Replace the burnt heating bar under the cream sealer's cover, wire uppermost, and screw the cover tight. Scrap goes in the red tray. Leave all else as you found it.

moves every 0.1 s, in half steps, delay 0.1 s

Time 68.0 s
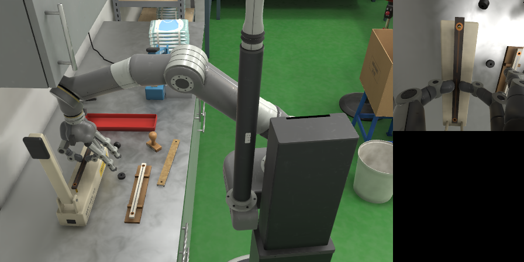C539 R402742512500600500600500493008t500480659i530604672m500511661r470601673e492640486

R522466560502470500500i500495502m500482489r500496502
R527470581502458500500
R529480595502450500500i500497501r500496501
R528486599502446500500i500497501r500497501
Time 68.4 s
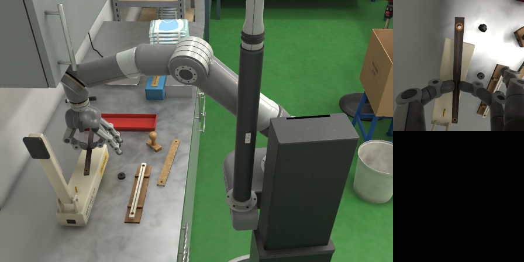C539 R406736524500600501599500516008t500480659i530598675m500511661r470598675e495637492

R526490601502446502500
R522494604504444501500
R522500604504444501500
R520506602503442504500
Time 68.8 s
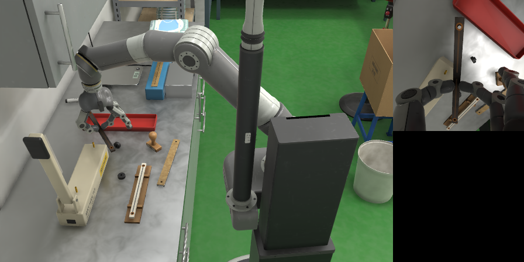C539 R412734546498600503584500555008t500480659i530595676m500511661r470595676e499635504

R518512602503442504500
R516516603503442504500
R512522601503442504500
R508528600503442504500
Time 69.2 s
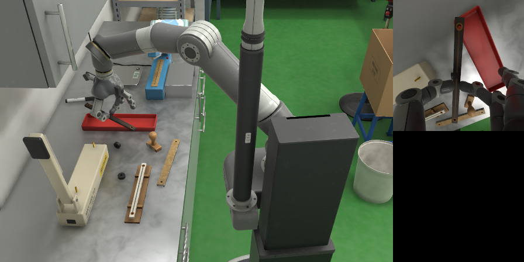C539 R416737569494600503552500586008t500480659i530595676m500511661r470595676e500638518

R505538592501444504500
R503544580501450504500
R502542556500464502500
R500534532500480502500
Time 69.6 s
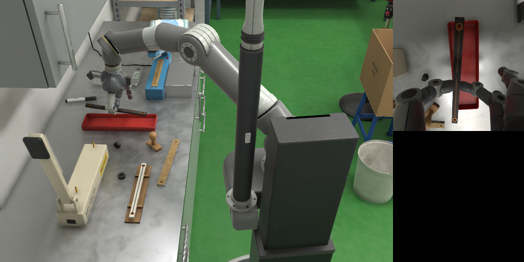C539 R417745589491600501512500599008t500480659i530595676m500511661r470595676e500648533

R498520512502492502500
hold
hold
hold
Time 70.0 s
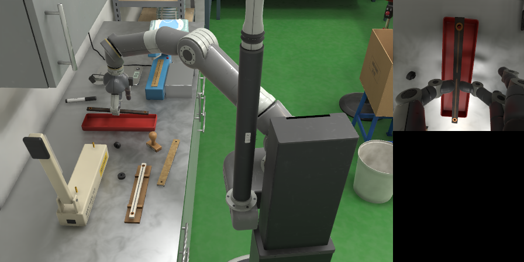C539 R417750594491600500502500600008t500480659i530595676m500511661r470595676e499653537

R498518500500504500500
R496536499500506500500
R496544499
R500542500500502502500
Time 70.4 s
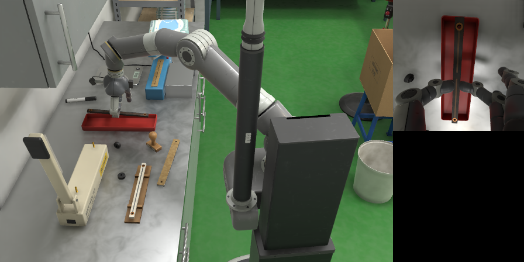C539 R416753593491600501505500600008t500480659i530595676m500511661r470595676e498654537

R502534500
R500524500500500500500t500510494m500487492
R500516500t500503498m500495498
R500512500t500499500m500501500
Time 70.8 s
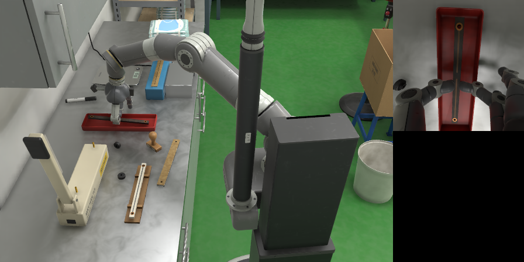C539 R416761593490600501506500600008t500480659i530595676m500511661r470595676e497657538

Rt500497500m500502500
Rt500496500m500504500
Rt500493500i500508496m500510500r500509496
Rt500498499i500519490r500517491
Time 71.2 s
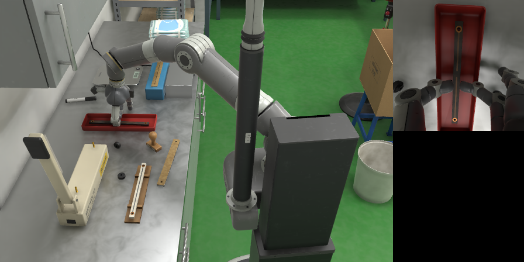C539 R416763593490600501505500600011t500478659i530595676m500512661r470595676e497658538

Rt500500499i500520489m500506499r500517491
Ri500519488r500516489
R500498500t500501500i500513490m500502500r500514490
R500488500i500509492m500501500r500511491
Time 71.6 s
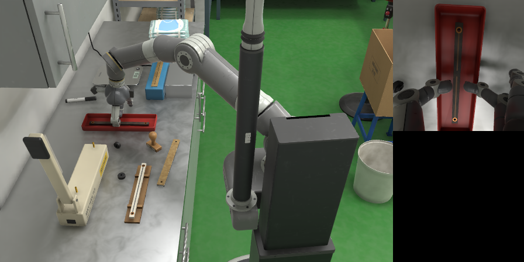C539 R416763593490600501505500600021t500476658i530615665m500520660r470612667e497658538

R502472500r500508493
R503452495500502500500i500505496
R508438485500506500500i500505496
R519434459500516500500
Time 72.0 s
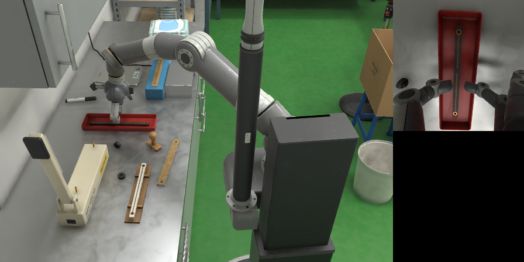C539 R416757593490600501506500600022t500476658i530619662m500521660r470623658e498655537

R531438433500528498500i500504497
R539446416499536496500
R542458405497540496500
R541468401497542496500
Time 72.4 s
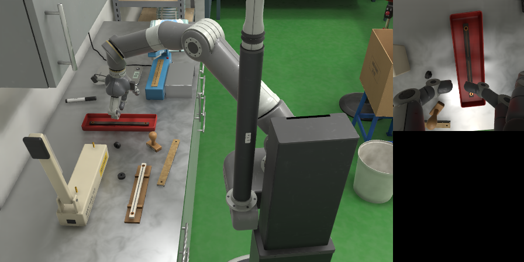C539 R422743580491600503525500597022t500476658i530625657m500521660r470624657e504639526

R541476400497544496500
R540484398497548496500
R540492398497550494500
R540500396497550494500
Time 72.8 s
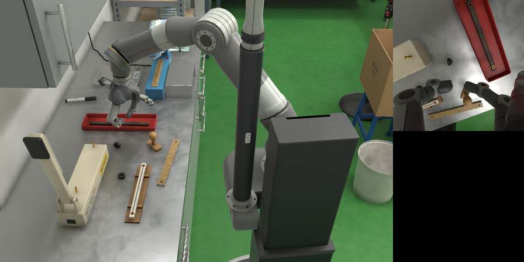C539 R431738558493600504556501583022t500476658i530624658m500521660r470624657e512626510

R538506394497552496500
R536512396495552497500
R534518396495554497500
R531526399495556497500
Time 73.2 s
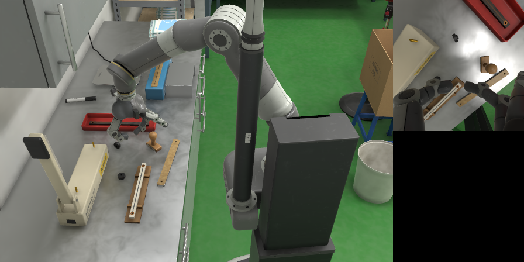C539 R438738538496600504581501559022t500476658i530624658m500521660r470624657e519619497

R529532399495556497500
R525540406496554499500
R523544414496550499500
R515538435498540498500
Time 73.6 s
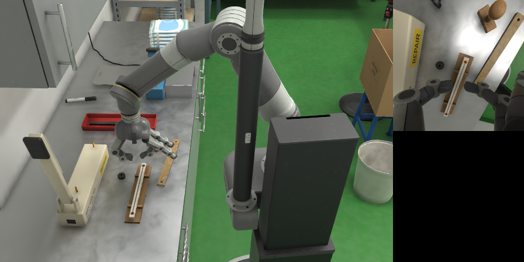C539 R445745515499600502598500520022t500476658i530624658m500521660r470624657e521617489

R508528458498528500500
R503516481498514500500
hold
R500500500
